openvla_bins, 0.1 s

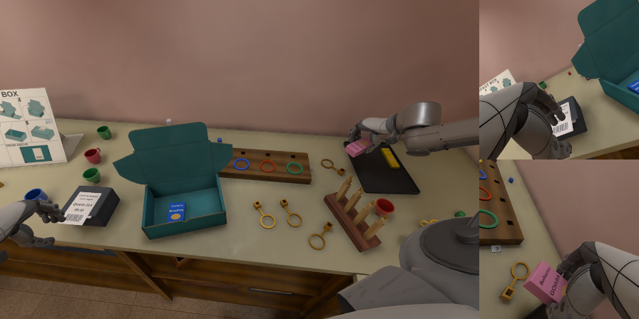R 450 -52 808, 11 61 78, -49 -65 58, 40, tips 14 22 134, 25 78 135, 7 79 135, -12 79 131. L -460 172 534, 6 55 83, 12 83 -55, 36, tips 14 -25 134, 25 -76 135, 6 -77 135, -12 -77 131. Base. Head -22 46. Camera 674, 0 -69 -72

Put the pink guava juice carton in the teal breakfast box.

108 126 118 128 127 127 62 128 128 128 128 128 128 128 128 128 128 128 128 128 128 128 128 128 128 88 128 128 128 128 128 128 128 128 128 128 128 128 128 128 128 128 128
